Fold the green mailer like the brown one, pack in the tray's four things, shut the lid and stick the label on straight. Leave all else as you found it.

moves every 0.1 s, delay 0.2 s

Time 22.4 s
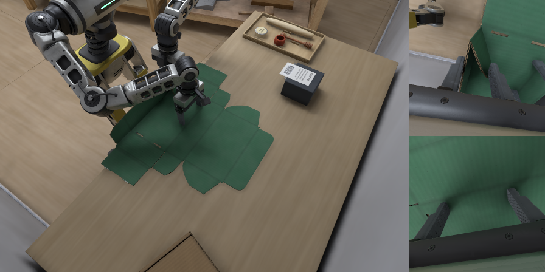C558 R488701398501600499443500418095e419662380 L467686427493599488584500446040e500619498

L529484509502521497500
R498510500 L533491511502525496500
R498501500e499495497 L535495512503527496500
R495491498e497487492 L535496511503528496500
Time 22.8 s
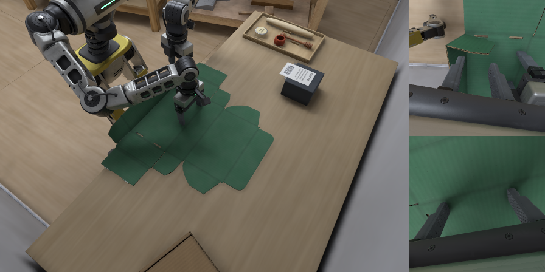C558 R488701398501600499443500418095e419662380 L477677430493599492569499427040e501617502

R479488488e482482479 L534497509502528496500
R463491478500499500500e464489471 L532499506501527496500
R454498472e454497471 L530502501500527497500
R454502473501498500500 L529504497499528498500
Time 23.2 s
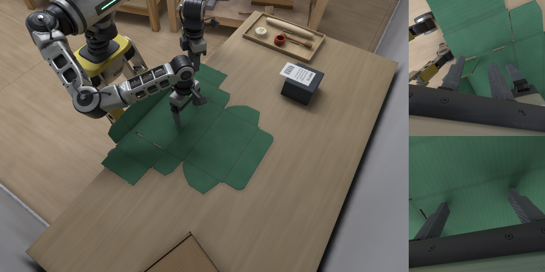C558 R484698397500600499444499417096e416658376 L490675434496600497539499408040e503618507

R464506479 L529506494497528499500
R476510487 L527508491496528500500
R489514493 L526510489496528500500
R497514497 L524511487496527500500
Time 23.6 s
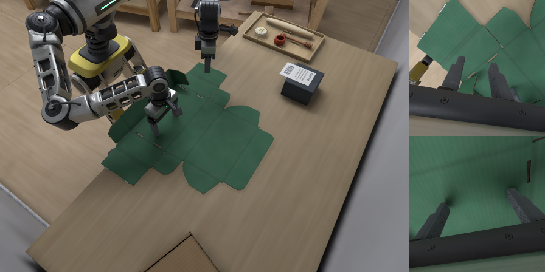C558 R465699385501600500445500416096e398657366 L504677433498600495495495400040e504622508

R500511499 L524515486496527500500
R500512499500500501500 L523521486496525500500
L516525490497517500500
L507523495498509500500
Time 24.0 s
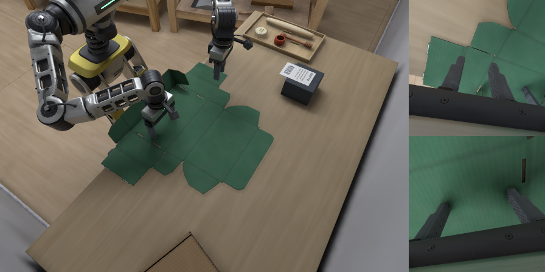C558 R463701384501600499445500416095e395658365 L514682428494599491457490411040e504628504

L503515498
L502506499
hold
hold
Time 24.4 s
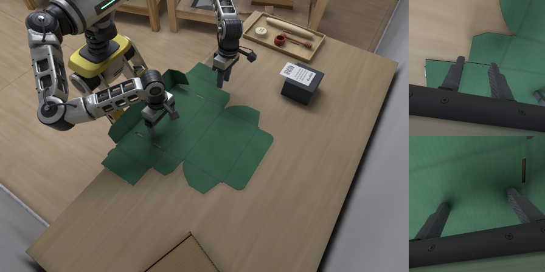C558 R463701384501600499445500416095e395658365 L517690426493599489446487417040e503633502

L501510498501500500500
L501519496e498503495
L500526495502499499500e497506493
L500525495e498511492
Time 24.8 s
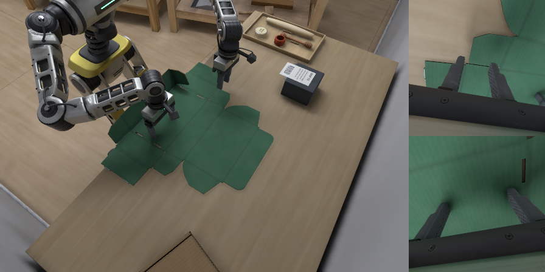C558 R463701384501600499445500416095e395658365 L517693426493599490446488417040e503634501

L498519494501500499500
L498511494
L496505493501500500500
L496504492
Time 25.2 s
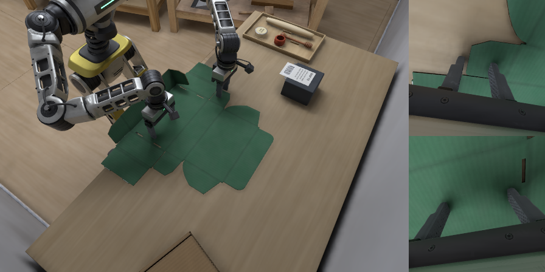C558 R463701384501600500445500416095e395658365 L517701424495600492446490416040e502637498

L496504492
L497503494
L497497495501501499500
L496489494504501498500
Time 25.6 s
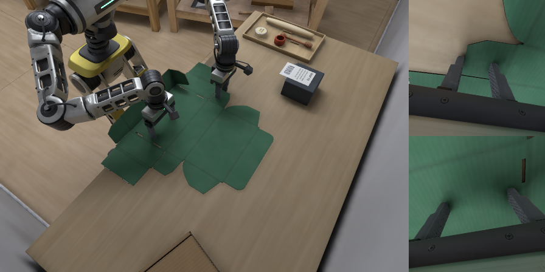C558 R463701384501600499445500416095e395658365 L516701423496600493447492416041e501638496

L495481491507500496500
L494479489508500495500
L497485495502500499500
L501493503494501504500
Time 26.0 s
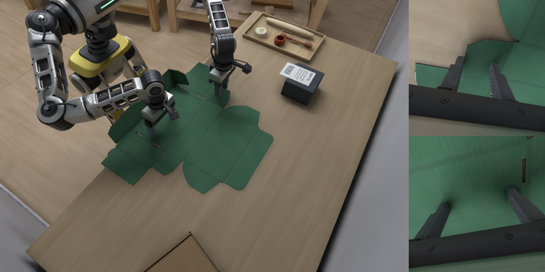C558 R463701384501600499445500416095e395658365 L516697422500600500447500415041e499635492

L506503509489500508500
L508508509486500510500
L506513506485500510500
L503514501486500509500
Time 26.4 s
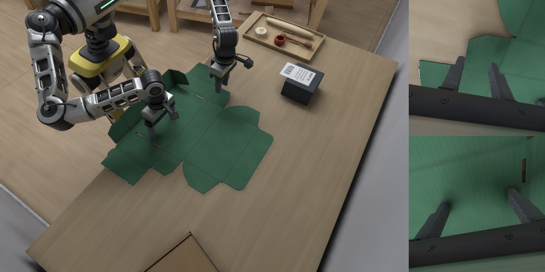C558 R463701384501600499445500416095e395658365 L517694424495600493446492416040e501633495

L498510494488500508500
L494503489490500507500
L491490486491500506500
L489478482493500505500
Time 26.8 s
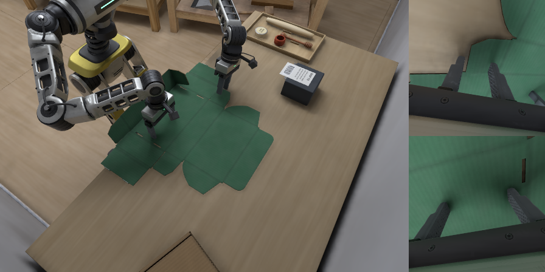C558 R463701384501600500445500416095e395658365 L517698424483595474449469420040e505640506

R500512500 L482476472
L479483467501500500500
L478492465506500496500
L480501467509500494500
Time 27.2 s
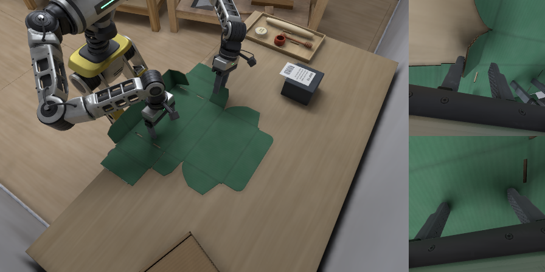C558 R463701384501600499445500416095e395658365 L512690416478592467451460423040e505639505

L481511469511500493500
L484521473511500493500
L488524480508500494500
L493523488504500497500
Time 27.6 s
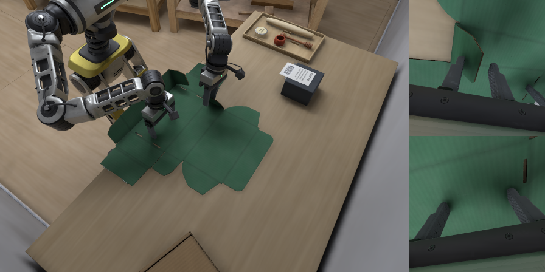C558 R463701384501600499445500416095e395658365 L503691403486597480448476418040e496636486

L498515494
hold
hold
L503492501500500500490
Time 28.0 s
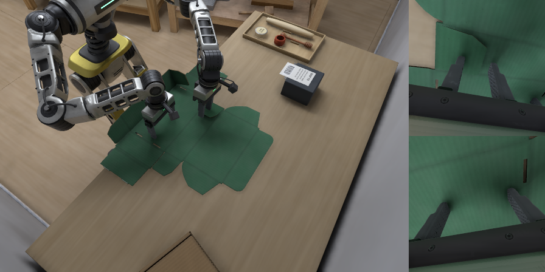C558 R463701384501600499445500416095e395658365 L500698398490598486447483417040e488639476

L505483505
L509477511
L512476516501500500500
L515473520502500499500
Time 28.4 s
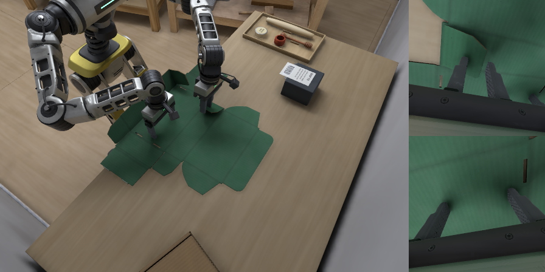C558 R463701384501600499445500416095e395658365 L501695400491598486447483417030e489637477

L515471524504500498500
L511471531503500498500e516478528
L504473539e520477540
L498481547498500502500e524486555
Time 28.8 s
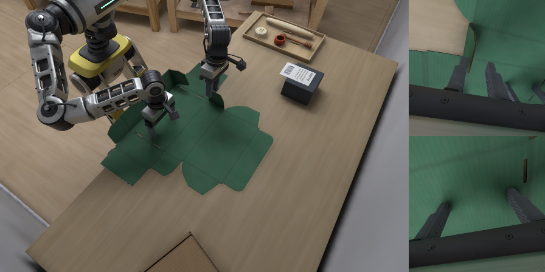C558 R463701384501600499445500416095e395658365 L507681410493599489447487417030e495630485

L494490552496500504500
L493496555494500505500
L493500555493500505500
L493508553493500506500
